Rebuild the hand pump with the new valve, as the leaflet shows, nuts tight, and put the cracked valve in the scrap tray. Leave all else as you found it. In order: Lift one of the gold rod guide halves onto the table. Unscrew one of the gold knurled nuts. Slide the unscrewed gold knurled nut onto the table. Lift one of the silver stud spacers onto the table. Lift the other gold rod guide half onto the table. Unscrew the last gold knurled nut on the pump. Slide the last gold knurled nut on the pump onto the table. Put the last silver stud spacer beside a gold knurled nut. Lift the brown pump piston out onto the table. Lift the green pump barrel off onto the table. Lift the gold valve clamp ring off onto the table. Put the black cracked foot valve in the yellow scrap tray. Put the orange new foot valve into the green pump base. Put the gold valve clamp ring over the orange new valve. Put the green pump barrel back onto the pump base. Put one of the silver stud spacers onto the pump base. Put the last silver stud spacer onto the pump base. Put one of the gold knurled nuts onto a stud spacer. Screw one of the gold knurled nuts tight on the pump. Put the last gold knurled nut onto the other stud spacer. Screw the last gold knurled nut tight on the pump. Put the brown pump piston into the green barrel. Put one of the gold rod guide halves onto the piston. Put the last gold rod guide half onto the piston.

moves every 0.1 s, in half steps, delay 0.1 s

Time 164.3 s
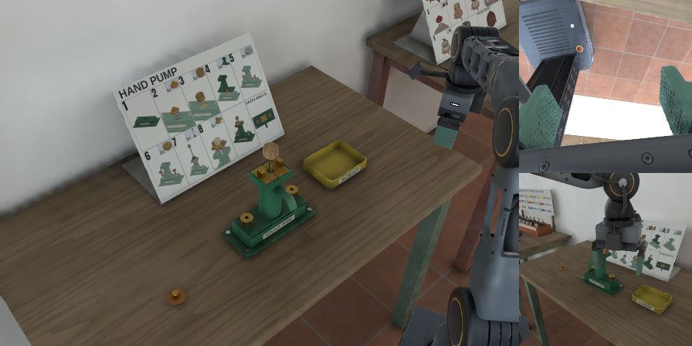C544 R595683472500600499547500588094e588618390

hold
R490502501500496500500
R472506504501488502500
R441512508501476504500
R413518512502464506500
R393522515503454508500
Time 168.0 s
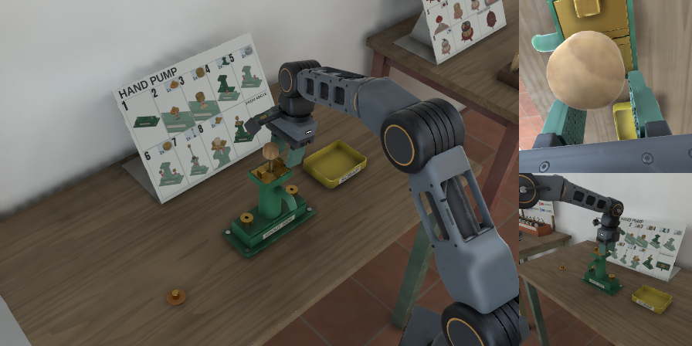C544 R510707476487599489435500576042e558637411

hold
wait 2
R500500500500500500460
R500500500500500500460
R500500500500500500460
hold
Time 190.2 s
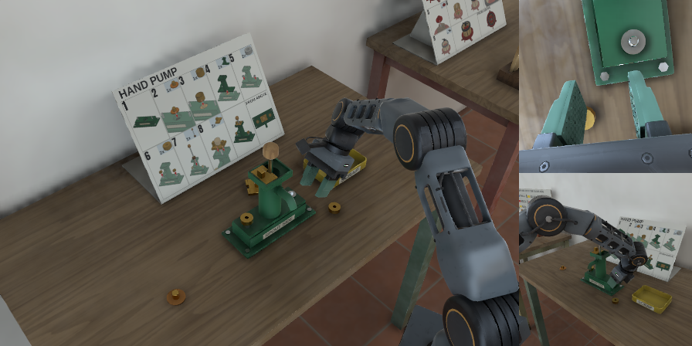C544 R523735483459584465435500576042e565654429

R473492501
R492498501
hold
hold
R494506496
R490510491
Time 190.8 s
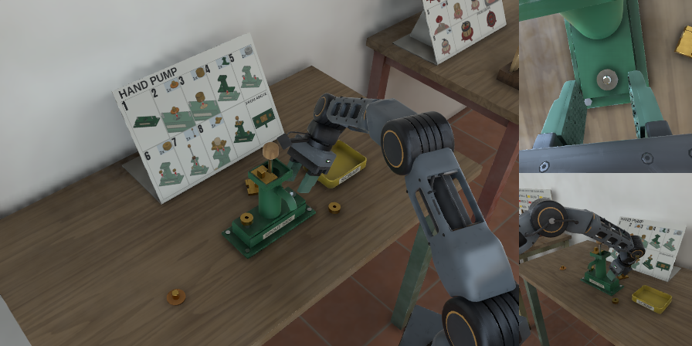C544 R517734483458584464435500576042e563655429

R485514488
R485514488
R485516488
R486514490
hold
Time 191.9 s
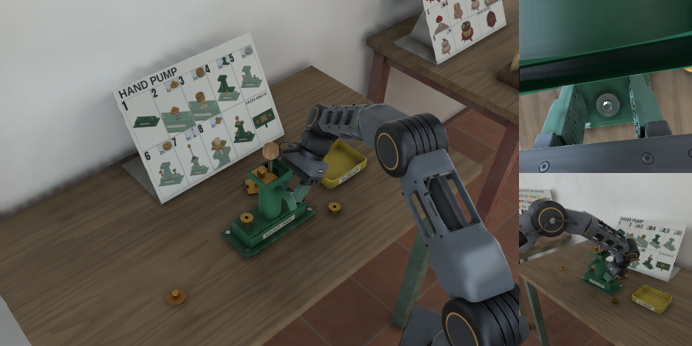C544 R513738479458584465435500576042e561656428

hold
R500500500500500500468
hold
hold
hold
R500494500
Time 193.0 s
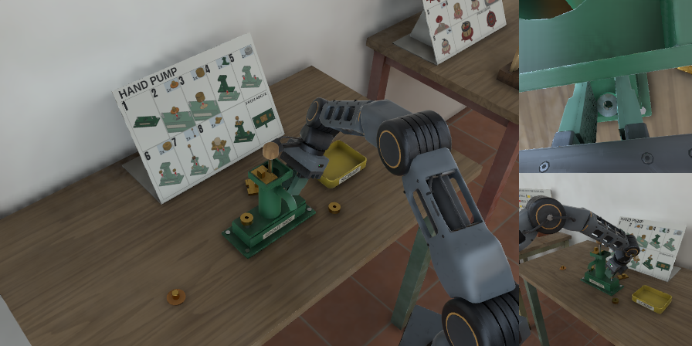C544 R514733480459584465435500576021e562653427

R563504522
R589524517
R605536514
R611540514
R607538515
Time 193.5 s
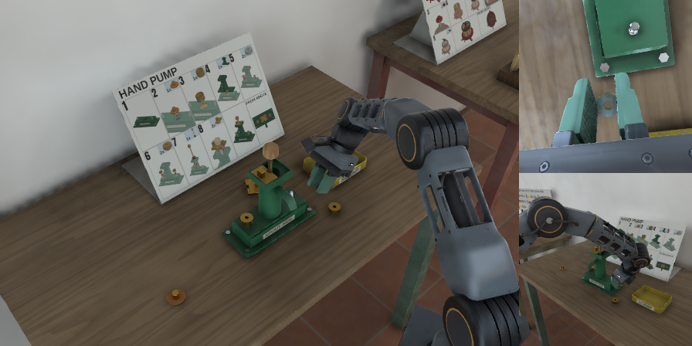C544 R536739484458584465435499576021e572654431

R602538513
R580540510499500498500
R543540506
R513534502
R502524499
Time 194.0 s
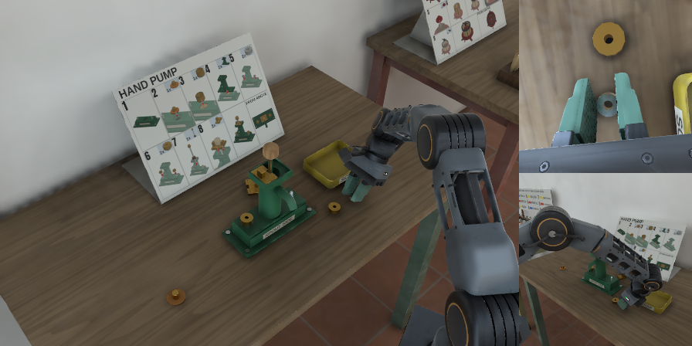C544 R553749487458584464435500576021e580660435

R500514500
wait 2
R498500501500500500521
hold
R500498500
hold
R500496500
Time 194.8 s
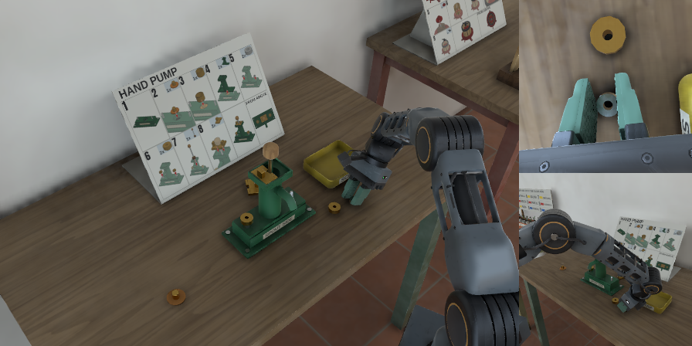C544 R553750487459584465435500576023e580660435

R501494502
R506484506
R509470507500506500500
R492454494503530497500
R465444474504558494500
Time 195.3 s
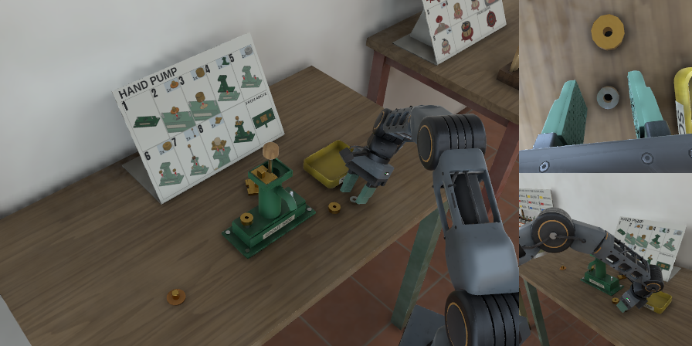C544 R554746488457584466438500579042e581655432

R446434455506580492500
R439430447504592488500
R438426444502596487500
R438428444500594489500
R447438451499584492500
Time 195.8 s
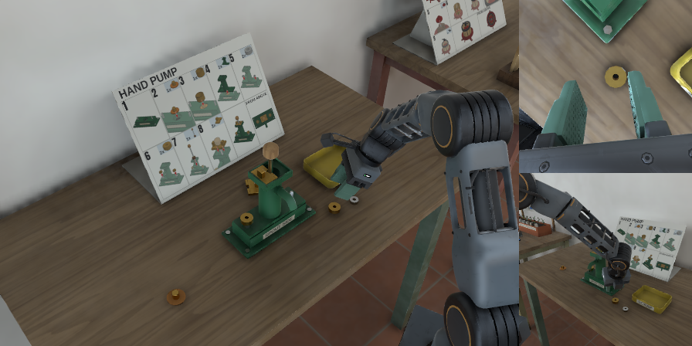C544 R539728476455589505510499600042e575628407

R454446459495572493500
R459452462495566493500
R459454463496562495500
R461456463495558498500
R461456463493560498500
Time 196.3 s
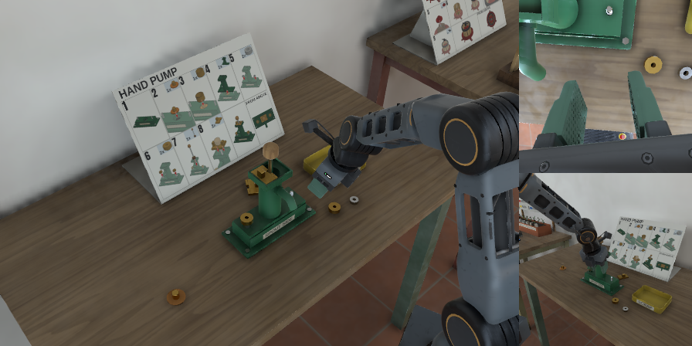C544 R528715465472592527567499575042e573619389

R461456461492562496500
R459454462490566497500
R454454461490570497500
R447458466489580498500
R438464475487590500500
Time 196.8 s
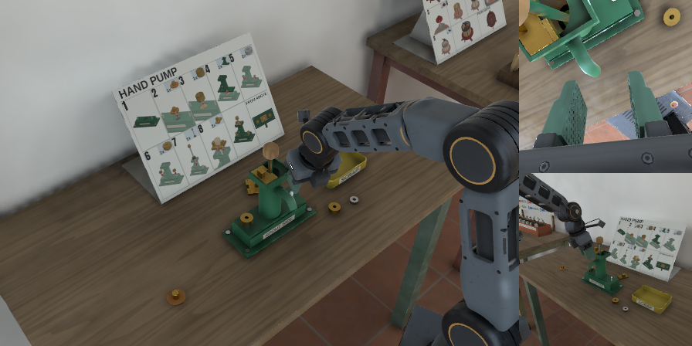C544 R517703454493595531597499525042e569618382

R430478495486598503500
R426492513486598503500
R426508531489594504500
R430518542491586505500
R446520538494564506500
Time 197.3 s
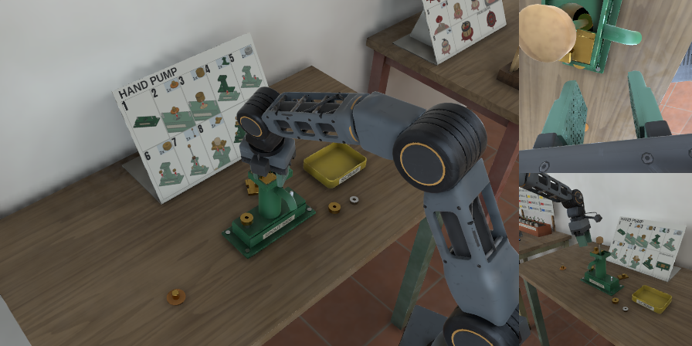C544 R499699456513598518583499444042e551629395

R464516530496542506500
R482508515499520504500
hold
hold
R500500500500500500500
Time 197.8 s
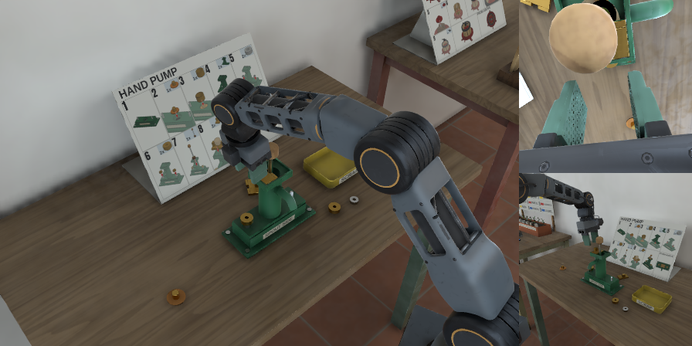C544 R492702461514598512565500424042e546635400

hold
hold
R503506503
R508514506
R512520509
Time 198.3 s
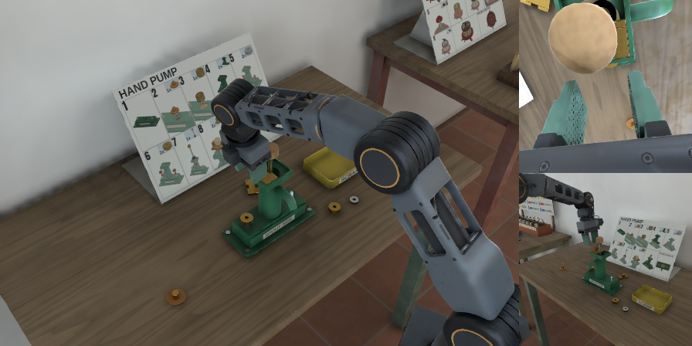C544 R492703462514598512565500424042e546635400

R512520509
R510520509
R509518507
R506510504498500501500
hold
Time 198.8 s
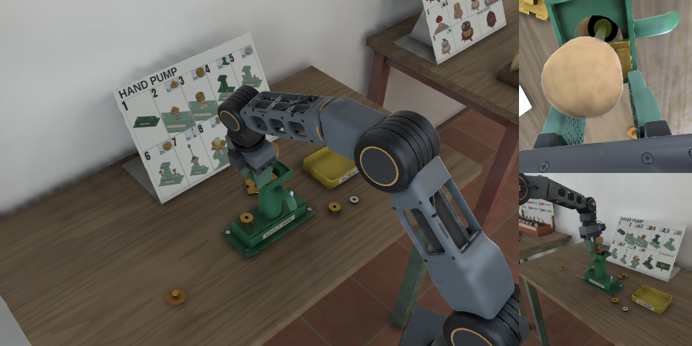C544 R495708464514598511565500424042e547636402

R500500500
hold
R500500500500500500460
R500500500500500500460
R500500500500500500460
hold
R500500500500500500462
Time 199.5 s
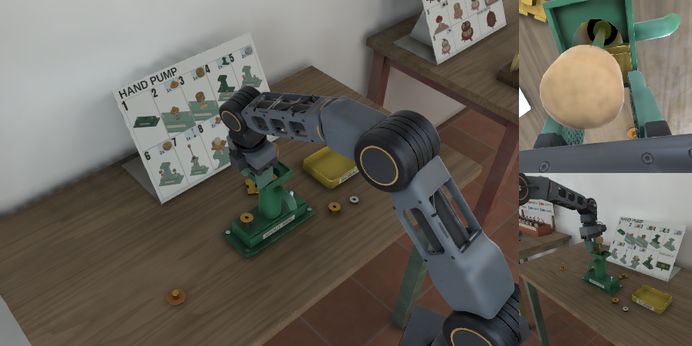C544 R495708464513599511565500424034e547636402

hold
hold
hold
R500498500
R500490500
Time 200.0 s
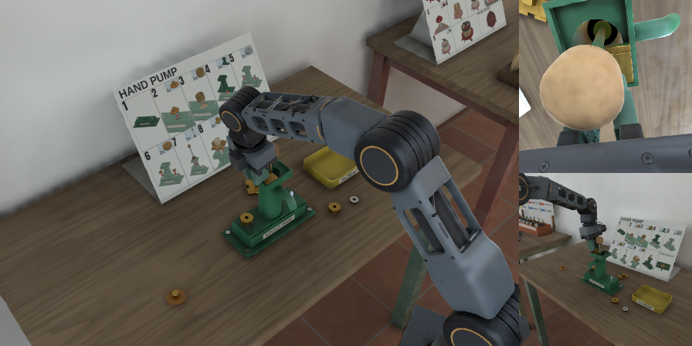C544 R495708464513599511565500424015e547636402

R497480499
R487474492
R473476489502498499500
R449482512502490499500
R432494541500480500500
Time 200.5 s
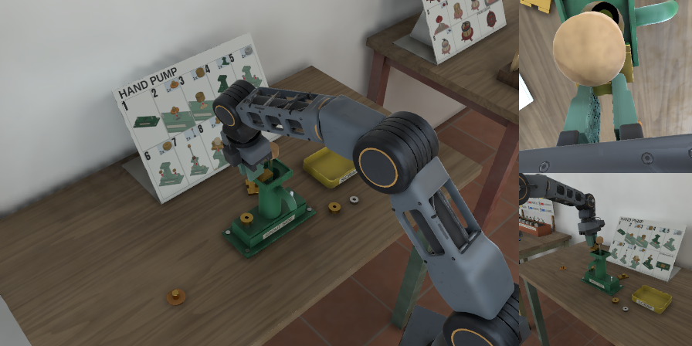C544 R488702465513598512568500427015e544638402

R428526560500472500500
R436556559500468500500
R455586546501466502500
R471606532501468502500
R480616522503468501500
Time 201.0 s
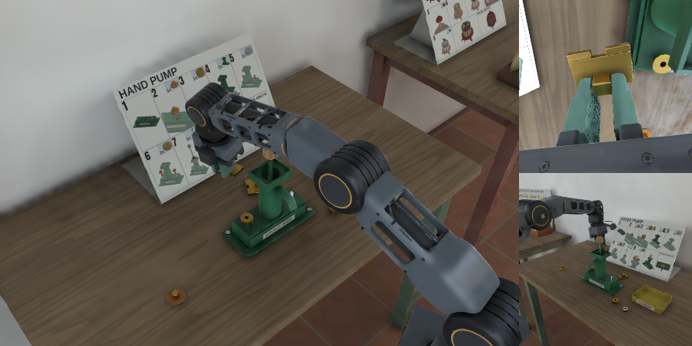C544 R475719476509599514584500446015e533661412

R481614519502470499500
R484610516500472500500
R488604515500476500500
R493580509503486501500
R497554503503494501500
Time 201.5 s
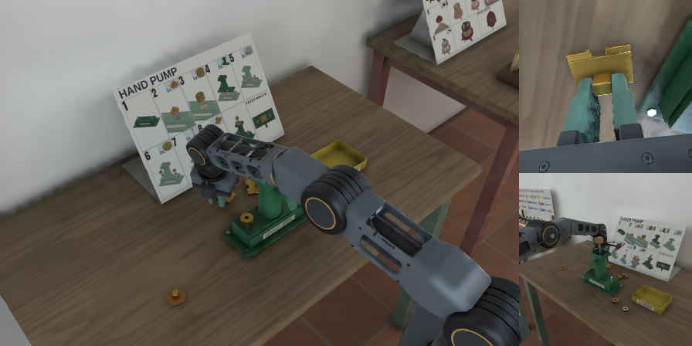C544 R471746480506598516594500466015e529679416

R500528500
R502518499
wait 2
R500502500
hold
R500502500500500500518
hold
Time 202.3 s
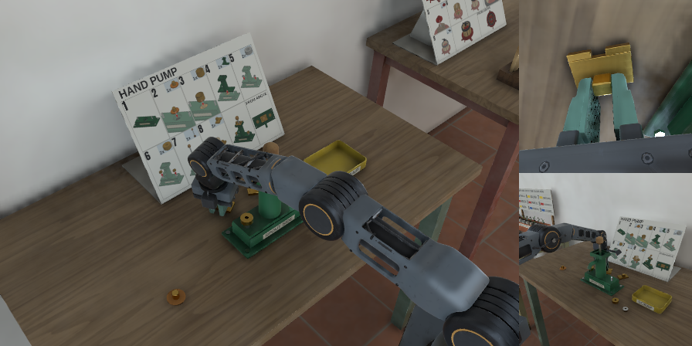C544 R471750480506598517594500467015e529681416

R500500500
hold
R498496501
R500496500
R500494500
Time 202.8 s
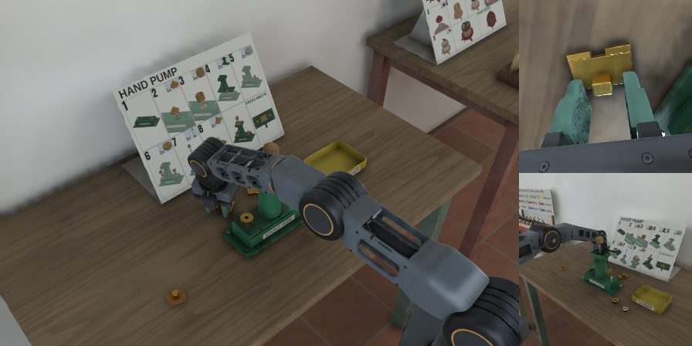C544 R471750480506598517594500467033e529680416

R499482496
R498468488500502500500
R503446478508512497500
R512428468516524492500
R528416452525538487500
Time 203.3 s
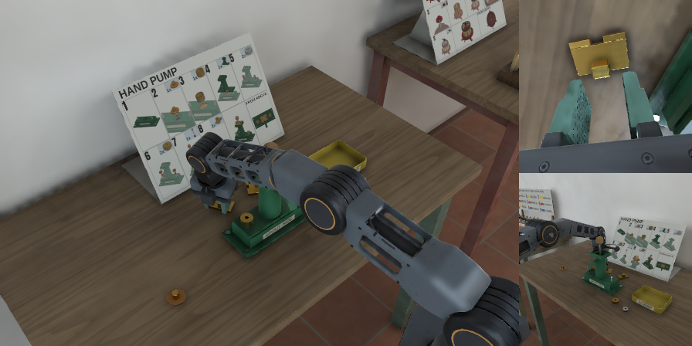C544 R472742477508598520592500461033e529668412

R539422437531548480500
R547456424531548479500
R550494419526544478500
R540514435519534481500
R527514456512524485500
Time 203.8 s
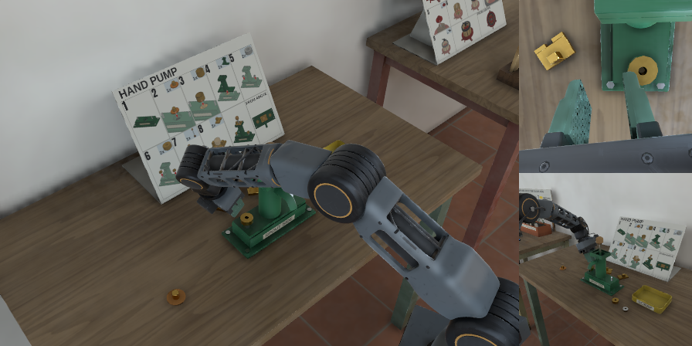C544 R482730459535587535571501429033e529651399

R514510480
R506504492501504497500
R500500500
hold
R501502502
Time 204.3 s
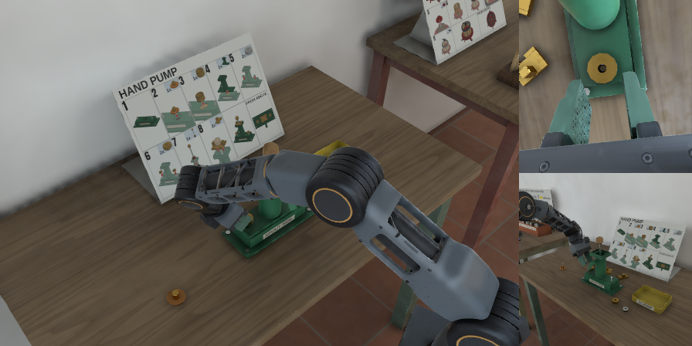C544 R485732455541584536565500424033e529652398

R504508505
R507514508
R508518510
R509520507
R509520507
